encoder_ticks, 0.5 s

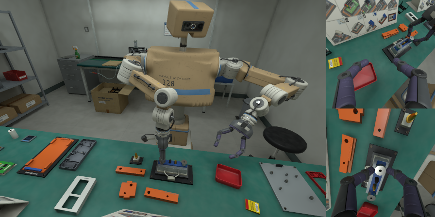R joints 99 -9 -113 62 -72 18 -31, 432 -47 95, 0 0 -100, -97 -23 0, 27, tips 0 -22 145, 0 21 146. L joints 67 69 -69 127 -48 -11 -160, 413 220 171, 45 -55 -70, -55 -79 26, 58, tips 0 38 146, 0 -37 147. Torso joints 509. Base. Camera 903 9 641, -85 -10 -51, -14 99 3
3173,1944,761,2757,1234,2249,1699,27,0,-22,145,0,21,146,2813,2829,1260,3495,1502,1928,232,58,0,38,146,0,-37,147,509,0,0,2048

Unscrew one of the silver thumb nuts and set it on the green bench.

3165,1947,769,2756,1230,2238,2474,26,0,-21,145,0,20,146,2808,2829,1258,3492,1507,1926,226,58,0,38,147,0,-37,147,512,0,0,2048
